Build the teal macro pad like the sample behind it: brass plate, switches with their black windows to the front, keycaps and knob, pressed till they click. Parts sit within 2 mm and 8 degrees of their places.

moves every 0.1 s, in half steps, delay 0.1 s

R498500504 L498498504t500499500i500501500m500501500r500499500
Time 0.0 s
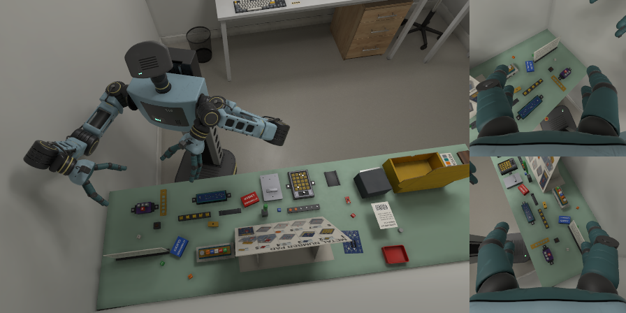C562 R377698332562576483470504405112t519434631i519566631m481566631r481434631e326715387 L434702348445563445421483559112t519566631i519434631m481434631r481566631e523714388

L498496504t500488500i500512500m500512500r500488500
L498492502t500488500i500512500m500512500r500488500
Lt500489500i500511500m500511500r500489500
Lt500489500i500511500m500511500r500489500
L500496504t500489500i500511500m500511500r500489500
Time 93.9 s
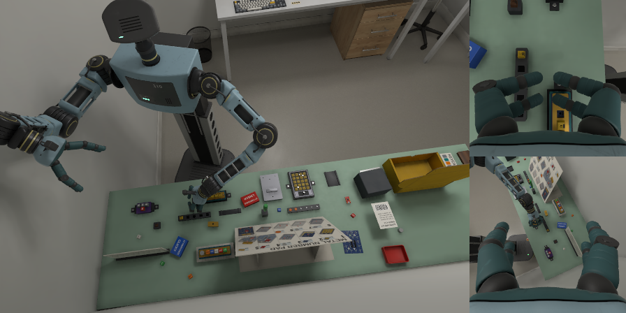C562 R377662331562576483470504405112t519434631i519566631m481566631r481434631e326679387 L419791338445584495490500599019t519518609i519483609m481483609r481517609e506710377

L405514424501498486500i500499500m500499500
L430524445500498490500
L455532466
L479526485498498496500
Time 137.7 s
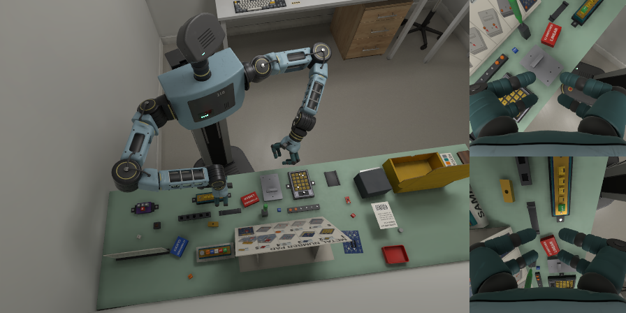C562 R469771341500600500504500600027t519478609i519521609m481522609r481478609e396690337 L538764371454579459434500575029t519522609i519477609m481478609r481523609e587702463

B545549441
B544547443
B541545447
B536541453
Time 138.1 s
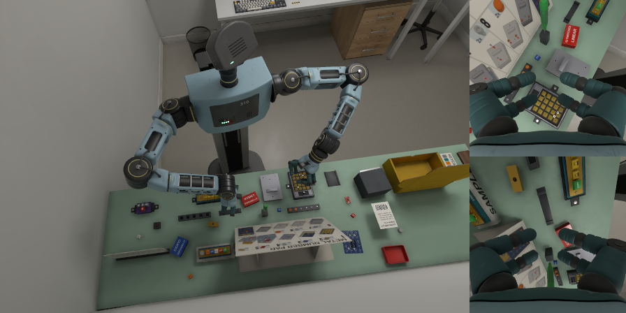C562 R477771330500600500521500598027t519478609i519521609m481522609r481478609e405690339 L550765348448579468447500585029t519522609i519477609m481478609r481523609e615702431

B530534460
B524527468
B517519477
B509511487
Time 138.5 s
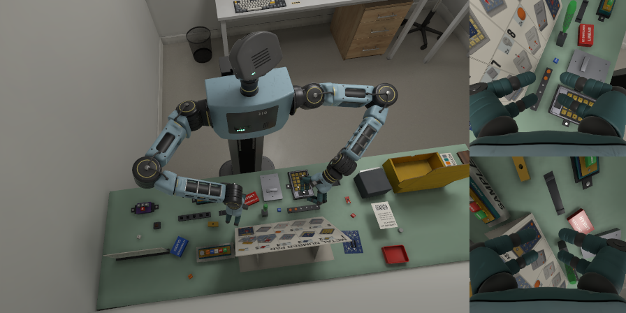C562 R481771323500600500530500595027t519478609i519521609m481522609r481478609e410690339 L556765335445579473455500590029t519522609i519477609m481478609r481523609e628702410

hold
hold
hold
hold
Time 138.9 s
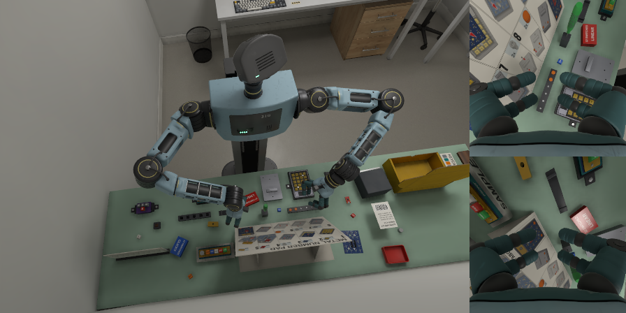C562 R480771323500600500531500595027t519478609i519521609m481522609r481478609e410690339 L555764334445579473457500590029t519522609i519477609m481478609r481523609e629701409

hold
hold
hold
hold
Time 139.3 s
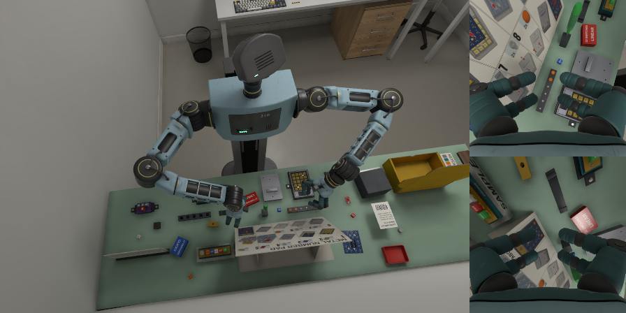C562 R481771322500600500531500595027t519478609i519521609m481522609r481478609e411690339 L556765333444579474457500590029t519522609i519477609m481478609r481523609e629702409

R478502507500496502500
R456508512502492504500
R421514517502486508500
R397518522502480510500
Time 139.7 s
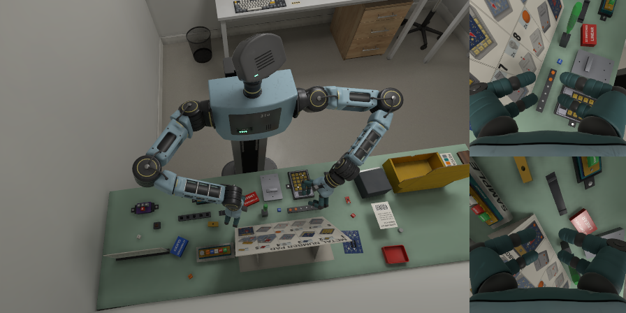C562 R475772324498600501528500596027t519478609i519521609m481522609r481478609e407691342 L556764333444579473457500590029t519522609i519477609m481478609r481523609e629702409

R377522527503472514500
R367524531503468516500
R361524533503464520500
R361524535501462522500
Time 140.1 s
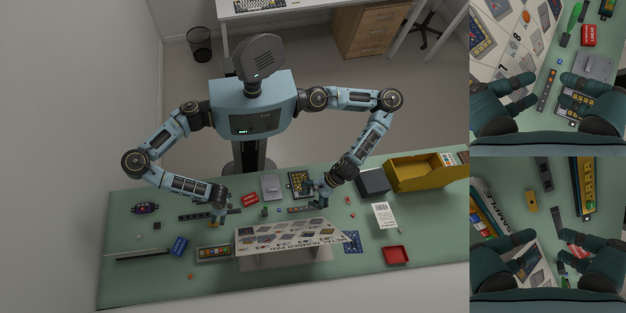C562 R457775327492600501514500599027t519478609i519521609m481522609r481478609e393692352 L556764333444579473457500590029t519522609i519477609m481478609r481523609e629702409

R361526533501458522500e427530591
R361526531499458524500e432534604
R359526523497456526500e440536610
R356526511495456526500e452530608
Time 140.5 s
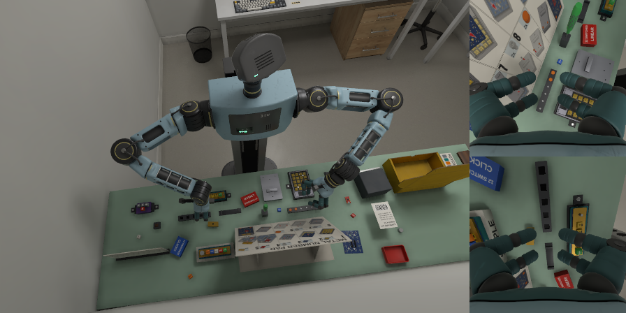C562 R435779332481598498491500600027t519478609i519521609m481522609r481478609e382697368 L556764333444579473457500590029t519522609i519477609m481478609r481523609e629702409

R356526495495454526500
R359526481493454526500
R363526463491454526500
R368524449489454526500
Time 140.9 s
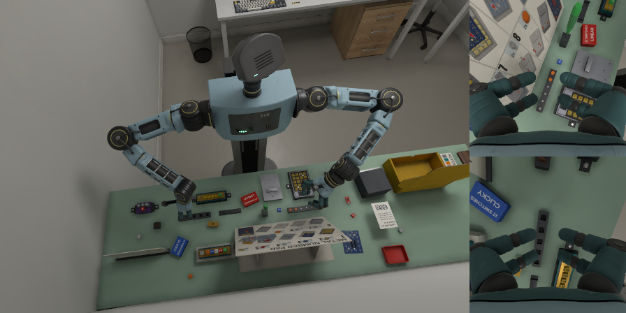C562 R412784330470595489466501594027t519478609i519521609m481522609r481478609e376700384 L556764333445579473457500590029t519522609i519477609m481478609r481523609e629702408

R370524439487454524500
R372524433487456524500
R373522429485458521500
R373522427485460519500
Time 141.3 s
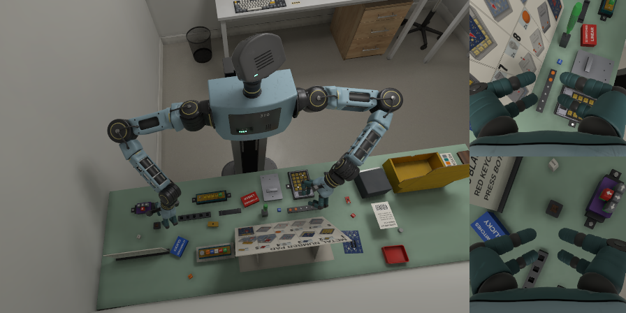C562 R389789319463589473442500581027t519478609i519521609m481522609r481478609e375700390 L556764333445579473457500590029t519522609i519477609m481478609r481523609e629702408

R373522427485460517500
R380522432485464515500
R414514451490474512500
hold
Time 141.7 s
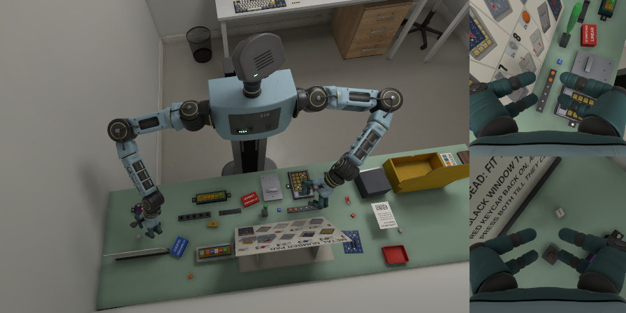C562 R370792307462583460427500568027t519478609i519521609m481522609r481478609e375701389 L556764333445579473457500590029t519522609i519477609m481478609r481523609e629702408

R482500489
hold
R500498500498500500500
R500498502
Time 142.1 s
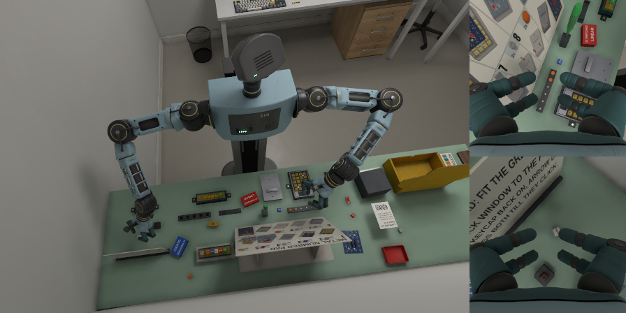C562 R368792306462582458425500566027t519478609i519521609m481522609r481478609e375701388 L556764333445579473457500590029t519522609i519477609m481478609r481523609e629702409

hold
hold
R466512489496492502500
R435526478494486504500
R431538475494486506500
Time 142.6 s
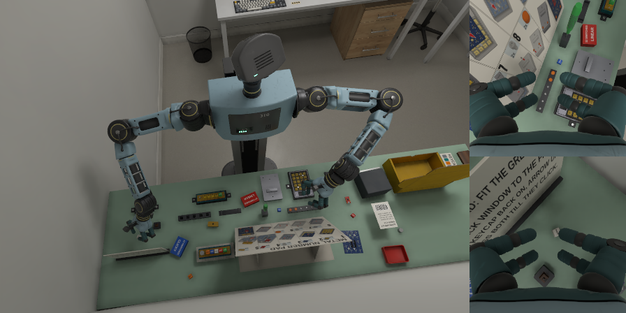C562 R363794304463581455423500564027t519478609i519521609m481522609r481478609e375701387 L556764333445579473457500590029t519522609i519477609m481478609r481523609e629702408

R449540480496490504500
R474528489
R490514496
hold
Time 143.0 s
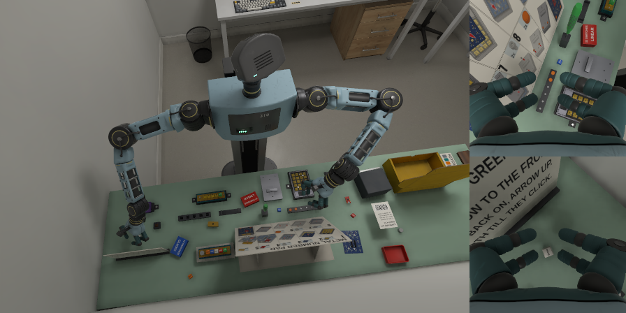C562 R357800301464580452420500561027t519478609i519521609m481522609r481478609e377702383 L555764333445579473457500590029t519522609i519477609m481478609r481523609e629702409

hold
hold
hold
R502498500500490500500
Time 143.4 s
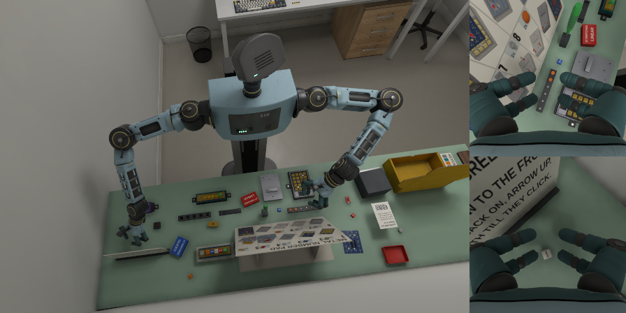C562 R357800301464580452420500561027t519478609i519521609m481522609r481478609e377702383 L556764333445579473457500590029t519522609i519477609m481478609r481523609e629702409

R504498498500482500500
R504498498500474500500
R504500498498474500500
R504508500498480500500
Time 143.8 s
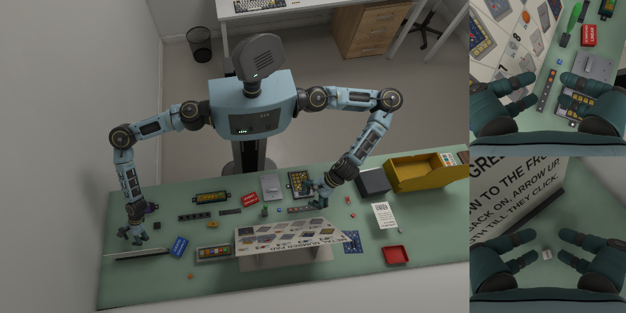C562 R357800300470580448414500551027t519478609i519521609m481522609r481478609e376702384 L556764333445579473457500590029t519522609i519477609m481478609r481523609e629702409

R504516502
R502522502500496500500
R502522502
R502518502
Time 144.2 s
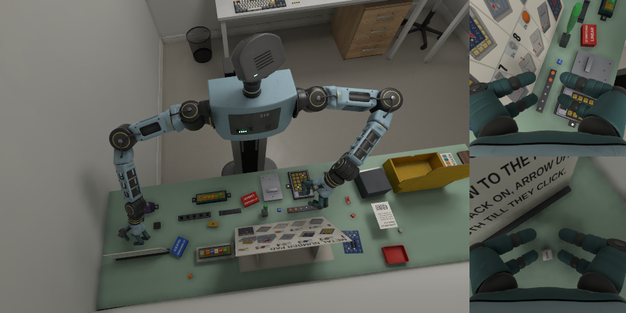C562 R358803300472580447412500547027t519478609i519521609m481522609r481478609e377703382 L556764333445579473457500590029t519522609i519477609m481478609r481523609e629702408

R502514502
hold
hold
hold
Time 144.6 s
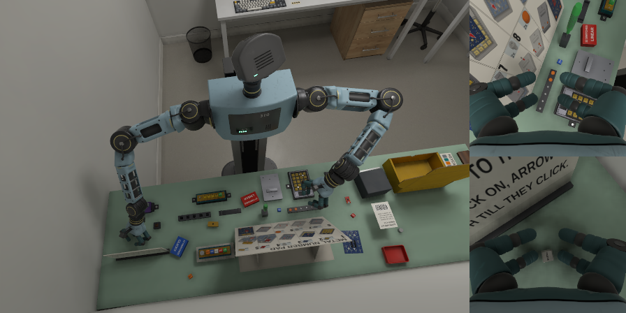C562 R358805300472580447412500547027t519478609i519521609m481522609r481478609e377704381 L556764333445579473457500590029t519522609i519477609m481478609r481523609e629702409

hold
Rt500505500i500495500m500495500r500505500
hold
Rt500505500i500495500
Rt500505500i500495500m500496501r500504501
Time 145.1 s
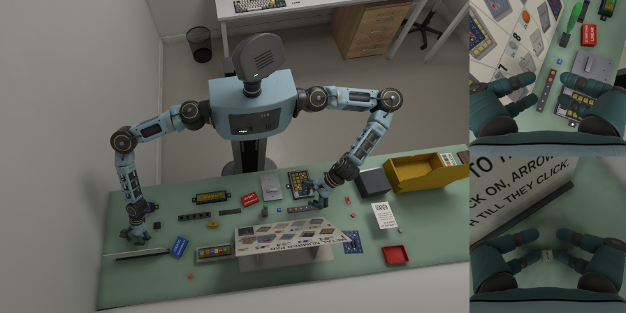C562 R358805300472580447412500547018t519483609i519517609m481518608r481482608e377704381 L556764333445579473457500590029t519522609i519477609m481478609r481523609e629702408

Rt500505500i500495500m500496501r500504501
Rt500505500i500495500m500496501r500504501
Rt500505500i500495500m500496501r500505501
Rt500505500i500495500m500501500r500499500
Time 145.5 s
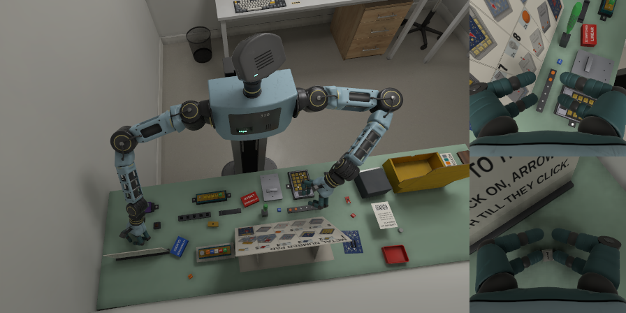C562 R358804300472580447412500547004t519490609i519511609m481514609r481486609e377704381 L556764333445579473457500590029t519522609i519477609m481478609r481523609e629702408

Rt500505500i500495500m500501500r500499500
Rt500505500i500495500
Rt500500499i500500499m500499500r500501500
Rt500501498i500498498m500497499r500503499
Rt500500498i500499498
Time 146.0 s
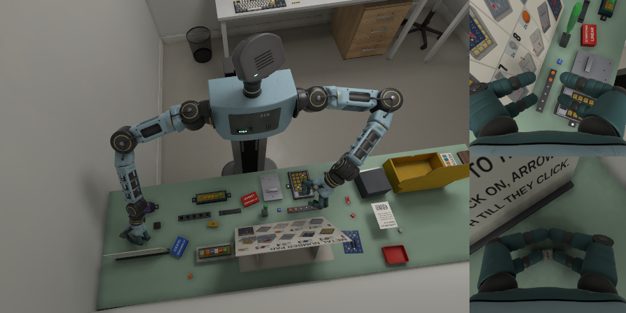C562 R358805300472580447412500547000t519493609i519508609m481514608r481486609e377704381 L556764333445579473457500590029t519522609i519477609m481478609r481523609e629702408

Rt500502498i500496497m500495497r500505497
Ri500497498m500496498r500504498
Rt500501500i500499499m500498499r500502499
Rt500500501
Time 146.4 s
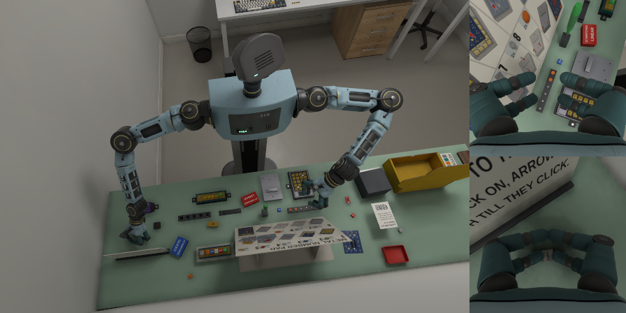C562 R358805300472580447412500547000t519494608i519507608m481514608r481486608e377704381 L556764333445579473457500590029t519522609i519477609m481478609r481523609e629702408

hold
Ri500499500
hold
Rt500501499
Ri500499499
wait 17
R502480504500498500500
R508458506500492500500
R525434517500480500500
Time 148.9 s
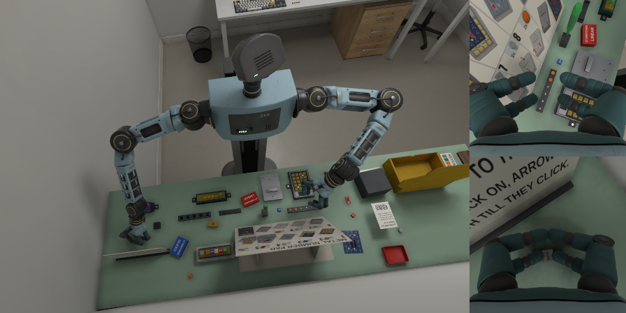C562 R358802301473580447411500546000t519494608i519507608m481514608r481486608e377703383 L556764333445579474457500590029t519522609i519477609m481478609r481523609e629702408

R549424530500466500500
R578432547498450500500
R602448558498440500500
R620468564498430500500
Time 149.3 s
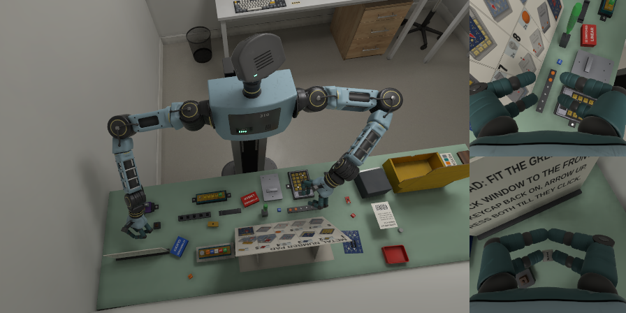C562 R369792307486580442403500524000t519494608i519507608m481514608r481486609e374699398 L556764333445579473457500590029t519522609i519477609m481478609r481523609e629702409

R626482567500424500500
R626490569500420500500
R620494566500422500500e504440492
R602496556498434498500
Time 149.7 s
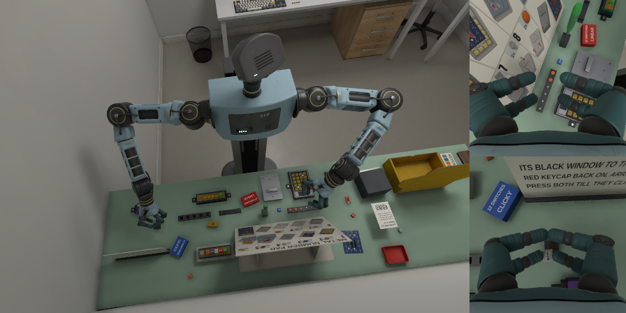C562 R391789319513580442403499477000t519494608i519507608m481514608r481486609e375692404 L556764333445579474457500590029t519522609i519477609m481478609r481523609e629702408

R580500545500446498500e503460478 Le500502500
R567502536500456498500e502492502
R561500532500460498500
R573498537498452498500
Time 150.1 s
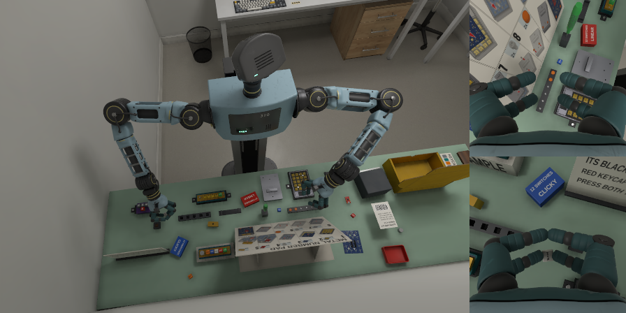C562 R402789325527580447411500454000t519494608i519507608m481514608r481486609e375688403 L556764333445579474457500590029t519522609i519477609m481478609r481523609e629702408

R592496545498440498500
R608494554500428498500
R618494560500420498500
R624494563500418500500
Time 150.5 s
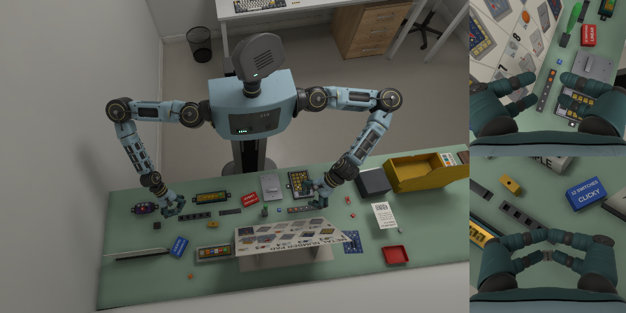C562 R416789332543580458431500427000t519494608i519507608m481514608r481486609e375691407 L556764333445579473457500590029t519522609i519477609m481478609r481523609e629702409

R628496565500418500500
R630496567500422500500
R630496569500426500500
R626502567500432500500
